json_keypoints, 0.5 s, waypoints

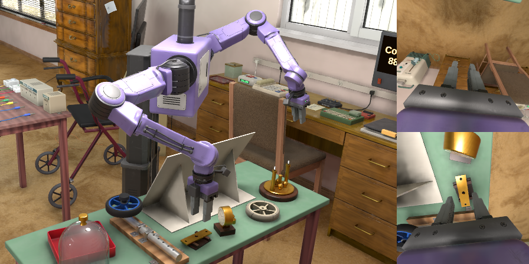R 221 -449 98, 1 0 -100, 82 -58 1, 43. L 527 244 232, 20 23 -95, -76 64 0, 26. Base. Camera 408 -1773 884, -15 92 -35, 98 18 6
{"right": {"points": [219.5, -449.3, 218.4, 194.8, -430.4, 98.2, 246.5, -467.2, 98.6]}, "left": {"points": [503.0, 216.0, 346.1, 509.8, 258.9, 231.9, 545.0, 229.2, 232.1]}, "base": [0.0, 0.0, 0.000]}

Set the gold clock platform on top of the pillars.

{"right": {"points": [211.2, -463.3, 179.9, 186.6, -444.2, 59.8, 237.8, -481.7, 60.1]}, "left": {"points": [503.7, 216.0, 345.6, 510.5, 259.0, 231.5, 545.7, 229.3, 231.7]}, "base": [-0.1, 0.0, 0.000]}
